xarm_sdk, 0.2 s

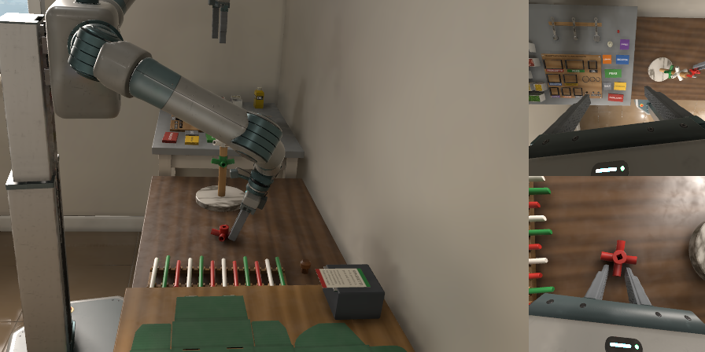R 467 -145 23, -32 14 -94, 40 92 0, 38. L 534 491 550, 0 0 -100, 0 -100 0, 128. Base. Camera 82 -1501 803, 30 87 -38, 95 -30 8
right.set_servo_cartesian([467.3, -145.2, 22.8, -179.9, -20.1, 156.5])
right.set_gripper_position(255)
left.set_servo_cartesian([533.8, 490.6, 550.5, 179.8, 0.1, 0.0])
left.set_gripper_position(850)
base.move(0.0, 0.0, 0.0)

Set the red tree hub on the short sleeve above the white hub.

right.set_servo_cartesian([465.9, -144.7, 18.2, -179.9, -20.1, 156.5])
left.set_servo_cartesian([533.9, 490.7, 550.4, 179.9, 0.1, 0.0])
base.move(0.0, 0.1, 0.0)
